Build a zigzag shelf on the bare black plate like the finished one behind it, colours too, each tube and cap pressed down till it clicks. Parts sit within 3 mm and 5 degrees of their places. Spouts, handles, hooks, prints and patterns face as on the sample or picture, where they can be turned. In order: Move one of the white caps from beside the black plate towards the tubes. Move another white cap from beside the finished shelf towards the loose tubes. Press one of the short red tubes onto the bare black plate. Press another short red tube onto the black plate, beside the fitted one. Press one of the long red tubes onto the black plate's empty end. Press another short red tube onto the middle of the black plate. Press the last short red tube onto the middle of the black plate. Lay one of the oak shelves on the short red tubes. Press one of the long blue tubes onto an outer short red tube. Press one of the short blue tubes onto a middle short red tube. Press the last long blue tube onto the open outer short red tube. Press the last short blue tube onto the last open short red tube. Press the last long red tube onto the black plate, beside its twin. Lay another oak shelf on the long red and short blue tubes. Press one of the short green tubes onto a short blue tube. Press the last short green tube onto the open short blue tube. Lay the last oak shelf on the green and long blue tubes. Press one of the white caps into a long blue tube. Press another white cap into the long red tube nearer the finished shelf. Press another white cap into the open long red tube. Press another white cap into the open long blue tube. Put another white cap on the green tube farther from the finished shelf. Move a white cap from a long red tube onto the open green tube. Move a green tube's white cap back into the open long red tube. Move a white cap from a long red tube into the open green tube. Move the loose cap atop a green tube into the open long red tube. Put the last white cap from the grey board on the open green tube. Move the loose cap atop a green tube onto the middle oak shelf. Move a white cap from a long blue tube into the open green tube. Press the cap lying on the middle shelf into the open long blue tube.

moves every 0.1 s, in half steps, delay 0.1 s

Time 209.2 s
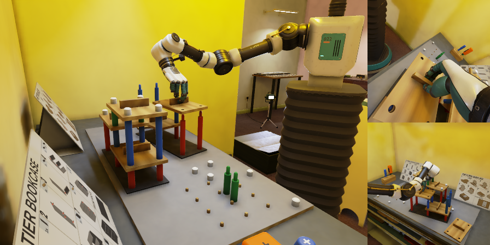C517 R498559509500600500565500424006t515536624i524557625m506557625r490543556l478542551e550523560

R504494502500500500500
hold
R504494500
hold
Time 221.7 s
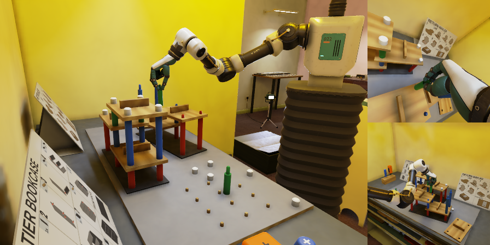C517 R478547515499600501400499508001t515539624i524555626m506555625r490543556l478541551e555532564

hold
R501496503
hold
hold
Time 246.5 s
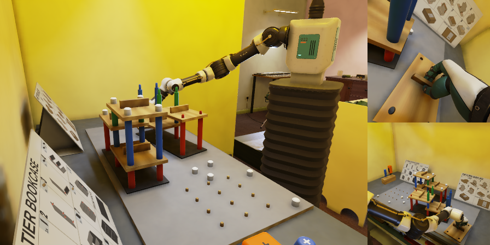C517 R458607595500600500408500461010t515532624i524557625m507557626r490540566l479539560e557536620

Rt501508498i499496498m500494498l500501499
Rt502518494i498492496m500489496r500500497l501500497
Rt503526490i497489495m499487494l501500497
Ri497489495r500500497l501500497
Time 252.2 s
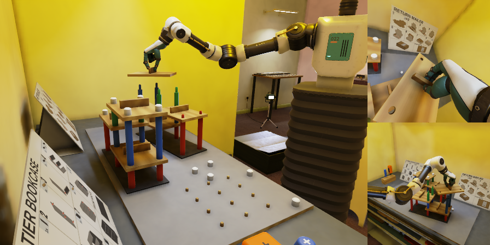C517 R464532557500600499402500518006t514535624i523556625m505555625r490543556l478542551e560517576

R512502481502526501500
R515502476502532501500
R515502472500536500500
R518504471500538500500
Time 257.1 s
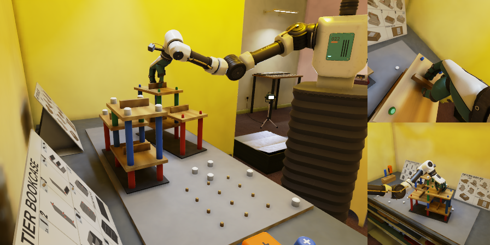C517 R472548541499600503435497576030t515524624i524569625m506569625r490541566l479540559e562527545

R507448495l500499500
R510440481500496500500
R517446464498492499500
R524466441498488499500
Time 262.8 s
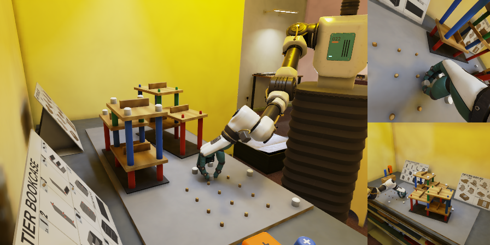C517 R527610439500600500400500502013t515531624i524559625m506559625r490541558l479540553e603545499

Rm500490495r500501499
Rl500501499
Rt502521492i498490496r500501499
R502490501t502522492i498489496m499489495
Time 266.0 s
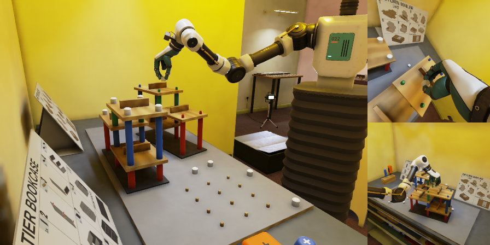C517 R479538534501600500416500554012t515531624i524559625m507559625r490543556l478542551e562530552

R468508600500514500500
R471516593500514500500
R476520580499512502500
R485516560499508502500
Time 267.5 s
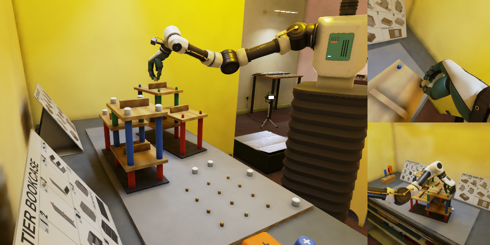C517 R468543565500600499425501566012t515531624i524559625m507559625r490543556l478542551e560523569

R505496498
hold
hold
R506500501497500501500
R507502504496500500500
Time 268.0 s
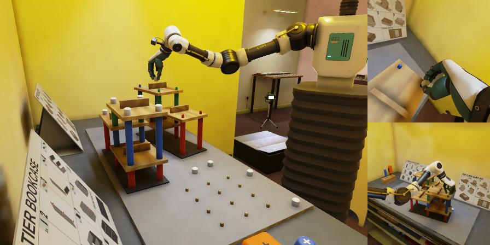C517 R468543564500600499425501566012t515532624i524559625m506559625r490543556l478542551e561523569

R505506503
R504512500
R505516498
R504514500
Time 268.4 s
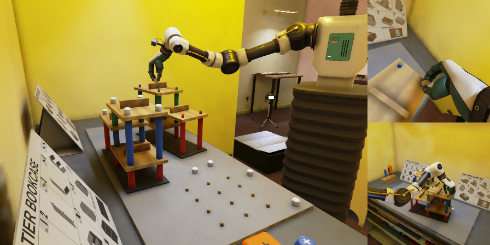C517 R468545565501600497425502566012t515532624i524559625m506559625r490543556l478542551e561523571

hold
hold
R504496500
hold
Rt502517494i498491497m499491496
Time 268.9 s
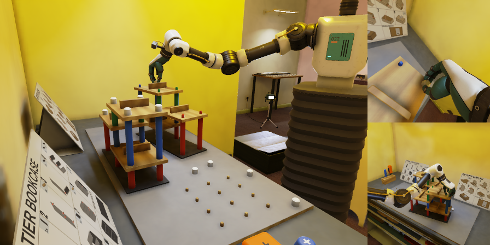C517 R468547565501600497425502566012t515532624i524559625m506559625r490543556l478542551e562524572

R504498500t501506499i499497499m500497499
Rt500499500i500501500m500501500
R504498500t500497500i500503500m500503500
R504496500t500497500i500504500m500504500
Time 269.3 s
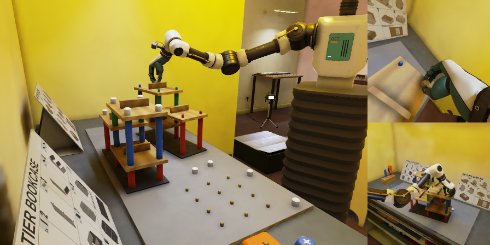C517 R468547565501600497425502566016t515529624i524561625m506560625r490543556l478542551e562524572

R505486498502500501500
R505476498505500503500t500505500i500496500m500495500r500498510l501497509
R506478497i500496500m500495500
R507486495i500495500m500495500
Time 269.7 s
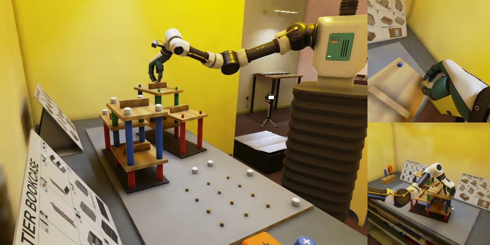C517 R468545565499600499425500566016t515530624i524561625m506560625r490541561l479539556e561524572

Rt500504500i500495500m500495500
Rm500495500
Rt499503500i500495500m500500499
Rt499504500i500495500m500501499
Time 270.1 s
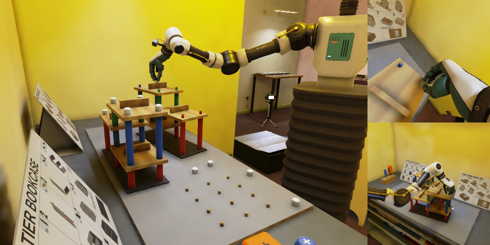C517 R469544564499600499425500566006t516535624i524556625m506556626r490541566l479539560e561524571

R505502498i500495500
R504508500t500504501
R504516500t500504500
R504526500t500505500m500501501
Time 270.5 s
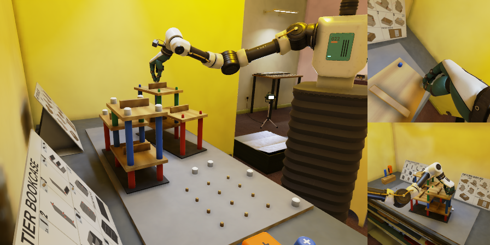C517 R469545565499600500425499566000t515539625i524551626m506556624r490541566l479539560e562524572

R504534497t501507497i498495498m500498499r500500499l500500499
R504540497r500500498l500500498
hold
R502540496r500500498l500501498
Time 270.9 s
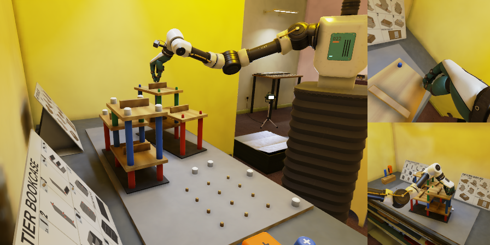C517 R469545565496600500425497566000t514540624i524551626m506556624r490541564l479539558e562524573

hold
R505538496i499496499m500499500
R505524494t501502499i500501500m500502501l501500500
R505510496t501494500i500508500m500507501r500500502l500500501
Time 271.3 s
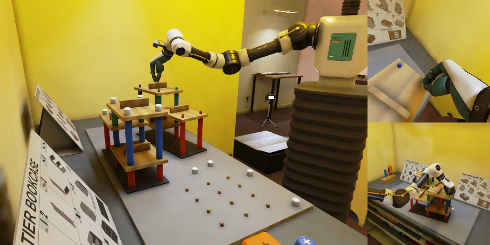C517 R469545565497600499425498566000t514539624i524550626m506556624r490541563l478540557e562524573

R502500496t501488501i501515501m500510502l500499503
R503494499t501487501i500515500m500508501r500500502l500500502
R505492498t500487501r500500502
hold
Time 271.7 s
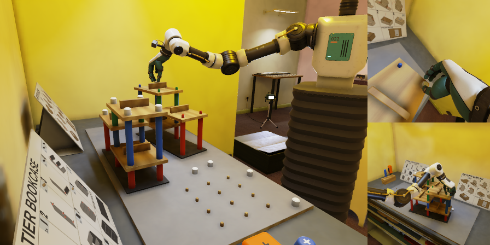C517 R468545565500600499425500566021t515529624i524565626m506565625r490540565l478539559e561524572

Rt500499500i500501500
R504496500t500502500l500499500
R503504499
R503510499
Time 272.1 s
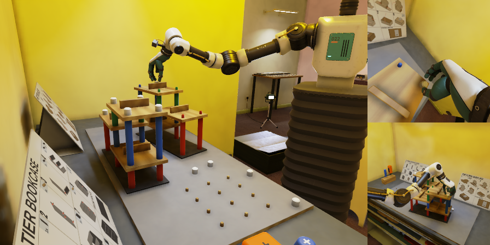C517 R468545565499600499425500566025t515526624i524567626m506566625r490540566l478539559e561524571

hold
hold
hold
hold
R504504500
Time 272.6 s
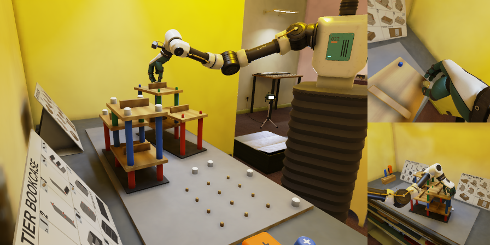C517 R468546565500600499425500566024t515527624i524567626m506566625r490540566l478539559e562524572

R504510500t500505500i500494500m500495500
R504508500
R504502500i500494500m500495500
Rt500500499i500499500m500499500
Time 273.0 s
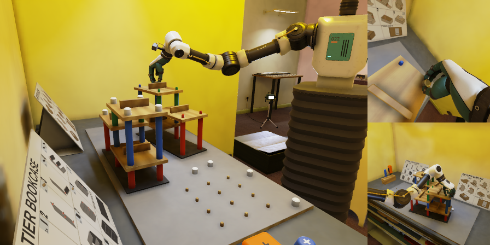C517 R468548565499600499425500566016t515530624i524562626m506562625r490540566l478539559e562525572

Rt501512496i499494497m500495497r500500498l501501499
Rt503525491i498488495m500489495r500500497l501501498
Rt504532486i497484494m499486493l501500497
Rr500500497l500500497
Rm499486493r500500497
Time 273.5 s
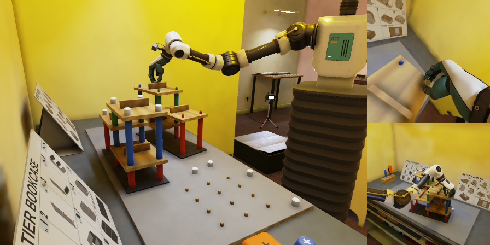C517 R468549565500600499425500566012t515533623i524560625m506560624r490540564l479539557e562525572

R502492501r500500497l500500498
R504490502r500500497l501501498
hold
R504490502t504529487r500501497l500501498
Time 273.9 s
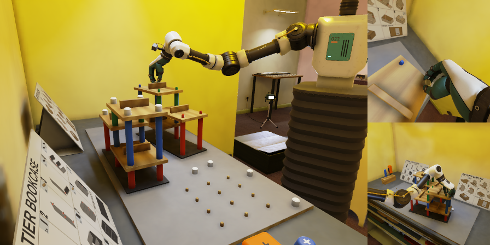C517 R468549564500600499424500566011t515534623i524559625m505560624r491540560l479540554e562525572

Rt504528488m500487494l500500498
hold
Rt503521492i497490496m500490496l500501499
R504494502t501507498i499496499m500496499l500501500
R504496502t500499500i500501500m500501500r500500501l500500501
Rt500498500i501503500m500503500
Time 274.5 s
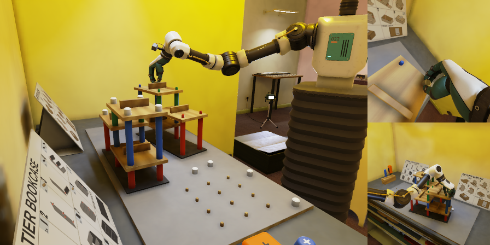C517 R468548565500600499425500566012t514532624i524560625m505560625r491541557l479541552e562525572

Rt500496500i500505500m500505500
Rt500493500i500509500m500509500r500500502l500500502
R504496500t501493500i499507500m501506500l500500503
R504486500t501497500r499499506l500499503
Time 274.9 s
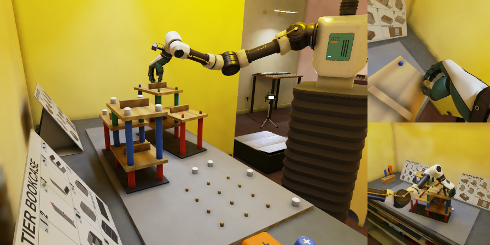C517 R468548565499600499425500566023t514527624i524565625m505566625r491541559l479541553e562525572

R505474498
R510460489500496500500r500500504l500500502
R513452475501490498500r500500502l500500502
R524456449504480497500
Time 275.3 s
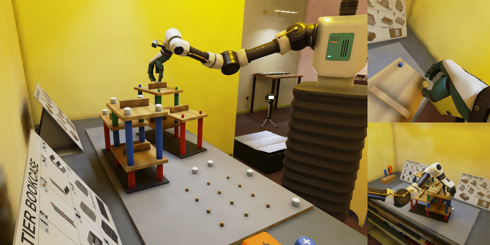C517 R469544564500600499424500565030t515524624i524570625m506569625r490540565l478540556e561524571

R535468424504470497500r500500501l500500502
R542482411502464496500
R543494410501462498500l501500501
R543506410501462498500
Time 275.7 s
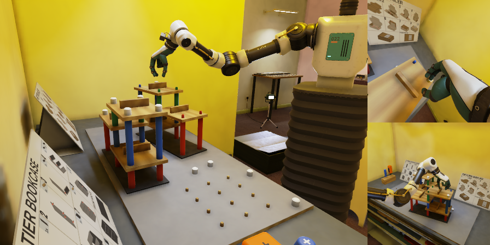C517 R475537550501600502413500549030t515524624i524570625m506569625r490540566l478540559e562525569

R546512411501462498500l501499500
R548518412501462498500
R548522412501462498500
R550524413498462499500
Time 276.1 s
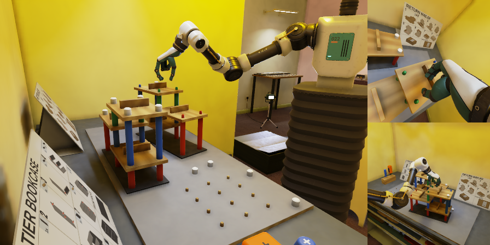C517 R484540531501600504403500522030t515524624i524570625m506569625r490540566l479539559e564532566

R551526416498462499500
R552530419498462499500
R552532419498462499500
R554534418498462499500
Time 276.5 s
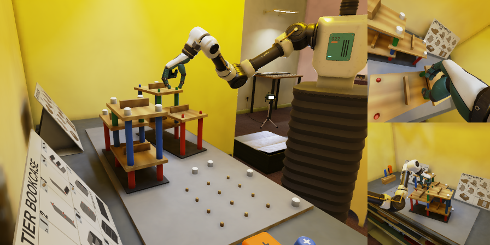C517 R494547513501600503400501494030t515524624i524570625m506569625r490540566l479539559e569540560

R555534421498462499500
R554532422498462499500
R556534423496462498500
R559536422496462498500
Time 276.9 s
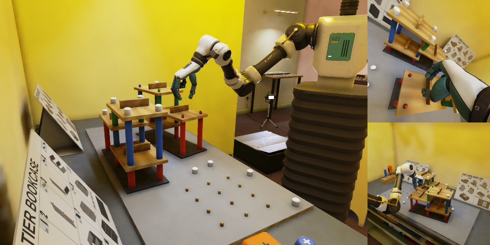C517 R506555496501600503406502467030t515524624i524570625m506569625r490540566l479539559e576549551

R559536422498462499500
R559536422498462499500
R559534422498462499500
R561536423498462499500
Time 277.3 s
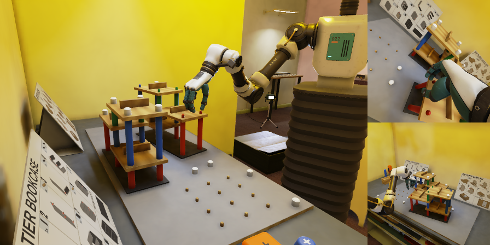C517 R518563479501600502419502441030t515524624i524570625m506569625r490540566l479539559e585556541

R561536423496462498500
R562536424496462498500
R562536424498462499500
R562536424498462499500
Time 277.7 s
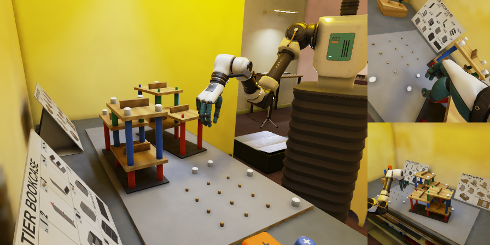C517 R530571463502600501439502421030t515524624i524570625m506569625r490540566l479539559e594560531

R561536426498464499500
R563536427498464499500
R564536425500462500500
R566534426500462500500
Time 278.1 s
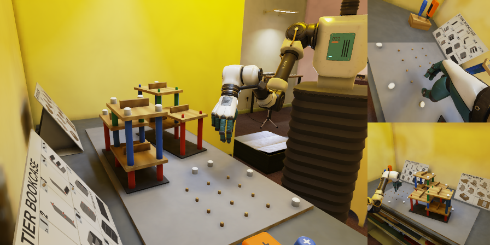C517 R543580447503600501462502407030t515524624i524570625m506569625r490540566l479539559e603560520

R566534426499462497500
R568536427499462497500
R568536427498462499500
R568534430497462501500
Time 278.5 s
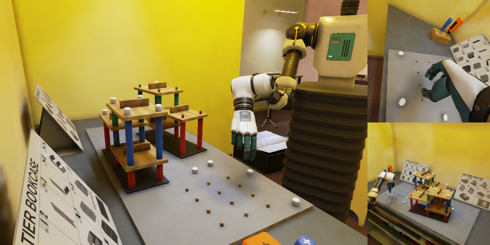C517 R557588431503600502490502400030t515524624i524570625m506569625r490540566l479539559e609557509

R570534431497462501500
R572534432499464502500
R574532433499464502500
R569528441497466501500
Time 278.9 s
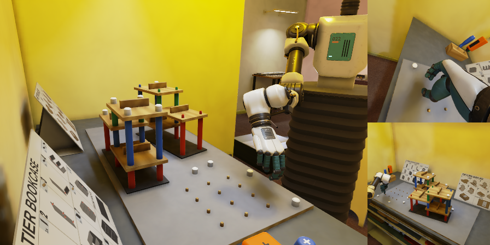C517 R571597416503600502518501402030t515524624i524570625m506569625r490540566l479539559e613550499

R559522452496472503500
R542514468496480503500
R528508481497488501500
R514502494
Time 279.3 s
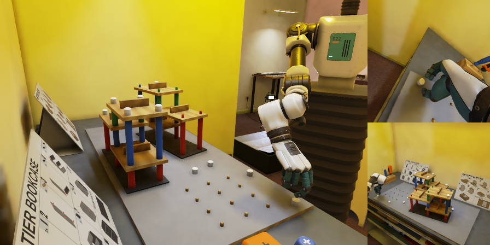C517 R584602405501600501539500408030t515524624i524570625m506569625r490540566l479539559e615542491

hold
hold
hold
hold
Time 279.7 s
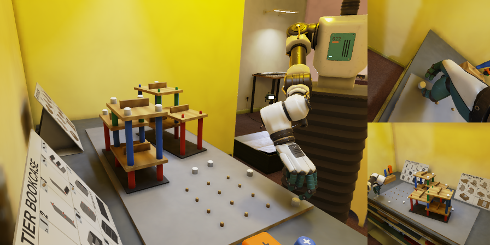C517 R585603404501600500540500408030t515524624i524570625m506569625r490540566l479539559e615541490

hold
hold
R499498502
hold
R502496501
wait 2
R504504502499498502500
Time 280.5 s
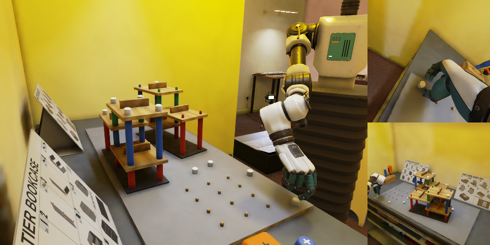C517 R585603404501600500540500408030t515524624i524570625m506569625r490540566l479539559e615541490

R502512501
R502520501
R502522501499500502500t500504500i500496500m500495500
R504520502
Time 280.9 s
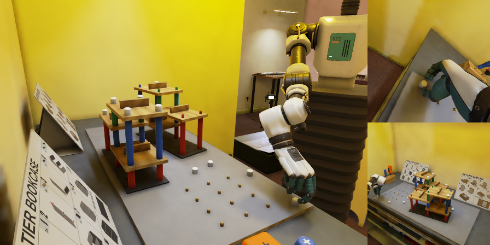C517 R585606404500600500541500409030t515524624i524569625m506569625r490540566l479539559e614540490

R502514501i500496500m500495500
Rt500503500i500496500m500495500
Ri500496500m500495500
Rt500503500i500496500m500495500
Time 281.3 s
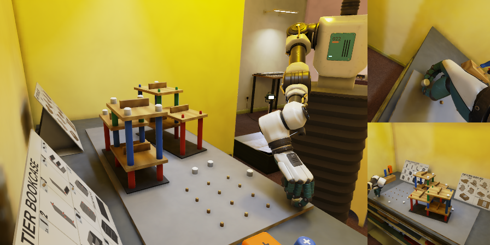C517 R585610404500600500541500409019t515529624i524564625m506562625r490540566l479539559e613539489

Rt500503500i500496500m500495500
Rt500499500i500495500m500499500
Rt500508498i499497499m500497498r500500499
Rt501519494i499493497m499493496r500500497l500500498
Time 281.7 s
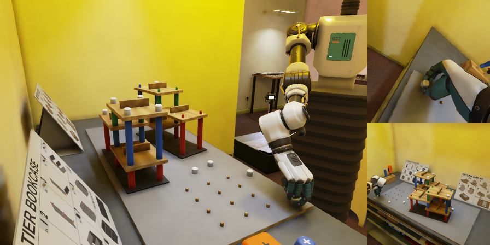C517 R585609404500600500541500409016t515528624i524560626m506559626r490540566l479539559e613539489

Rt502523492i498492496m499491495
Rt502516495i499493497m500493497r500500497l501500497
Rt502515496i498490497r500500497
Rt502515495m500493497r500500497l501501498
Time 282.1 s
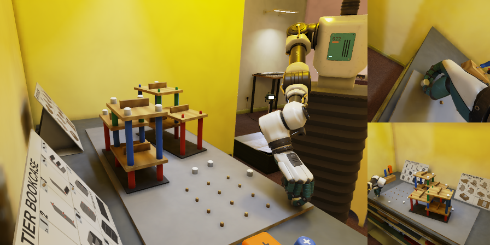C517 R585610404500600500541500409012t515532623i524562625m506557624r490540563l479539556e613539489

Rt502516495i498489497r500500497l500500498
hold
R504488500t502517495r500500497l500500498
R504476500
